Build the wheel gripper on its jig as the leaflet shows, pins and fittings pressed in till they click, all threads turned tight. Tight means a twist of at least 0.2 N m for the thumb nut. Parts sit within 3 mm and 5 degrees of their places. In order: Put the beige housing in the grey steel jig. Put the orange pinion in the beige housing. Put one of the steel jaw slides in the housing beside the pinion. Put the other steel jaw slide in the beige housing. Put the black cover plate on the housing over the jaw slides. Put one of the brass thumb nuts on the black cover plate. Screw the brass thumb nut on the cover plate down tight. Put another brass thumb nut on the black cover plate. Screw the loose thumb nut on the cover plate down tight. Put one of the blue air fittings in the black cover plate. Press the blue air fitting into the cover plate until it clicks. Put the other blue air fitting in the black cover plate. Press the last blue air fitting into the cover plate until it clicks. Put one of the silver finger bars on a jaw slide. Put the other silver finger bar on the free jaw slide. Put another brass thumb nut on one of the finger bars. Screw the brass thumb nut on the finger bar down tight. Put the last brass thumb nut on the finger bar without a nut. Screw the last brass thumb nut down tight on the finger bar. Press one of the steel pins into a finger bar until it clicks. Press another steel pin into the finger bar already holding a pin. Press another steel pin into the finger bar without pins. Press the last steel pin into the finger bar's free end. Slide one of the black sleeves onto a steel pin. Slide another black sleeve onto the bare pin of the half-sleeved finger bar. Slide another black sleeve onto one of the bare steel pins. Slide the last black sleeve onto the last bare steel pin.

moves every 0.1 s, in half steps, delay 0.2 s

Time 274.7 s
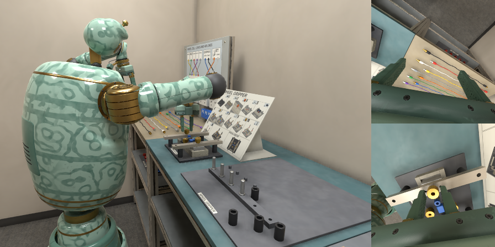C514 R500579529500600500591500542031e522517461 L421534572515598513434500575110e347502581

R501500498499394502500
R500500500500396500500
R500498500500396500500
R498498499500394500500
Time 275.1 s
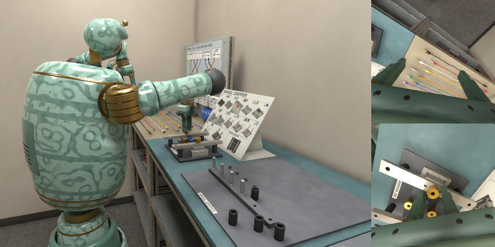C514 R500579529500600500534500594031e521513461 L421534572515598513434500575110e347502581

R499500497500418500500
R499498497500460500500
hold
hold
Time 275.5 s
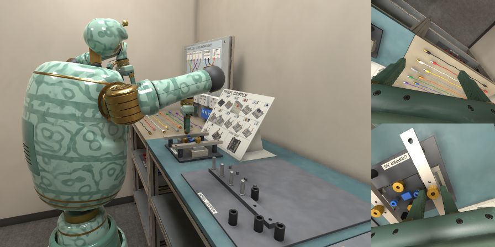C514 R500579529500600500478500597031e521511461 L421534572515598513434500575110e347502581

R500500500
R500500500500500500469
hold
hold
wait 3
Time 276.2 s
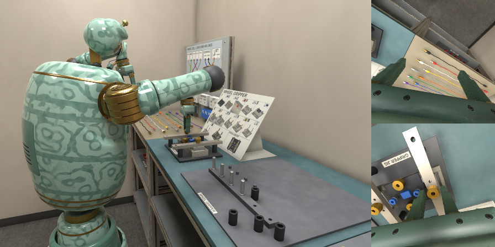C514 R500579529500600500477500597031e521511461 L421534572515598513434500575110e347502581

hold
hold
R500498500500524500500
R500498500500566500500
R498498499500594500500e504518499
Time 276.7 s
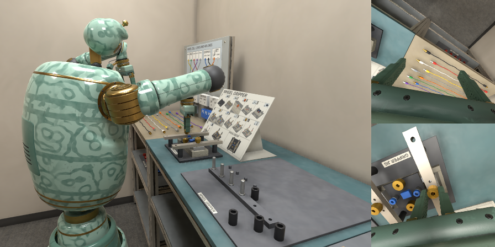C514 R500579529500600500484500599022e521512461 L421534572515598513434500575110e347502581

R500498500500604500500
R500498500500606500500
R500498500500606500500
R500498500500604500500
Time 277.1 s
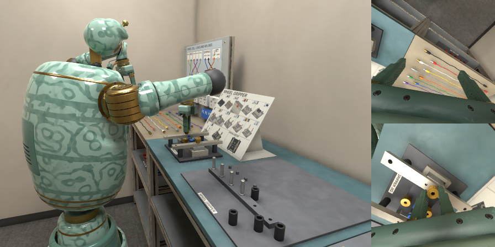C514 R500579529499600499563501578022e522515461 L421534572515598513434500575110e347502581

R500498500501604498500
R500498500501606498500
R500498500500606500500
R500498500501604498500
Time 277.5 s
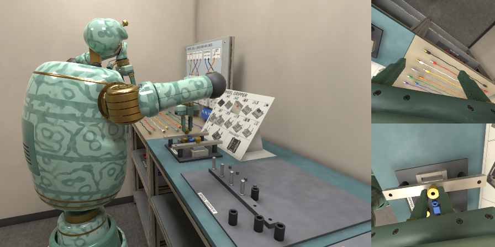C514 R500579529499600499598501521022e522518461 L421534572515598513434500575110e347502581

R500498500501604498500
R500498500500606500500e502524501
R500498500501606498500
R500498500501604498500
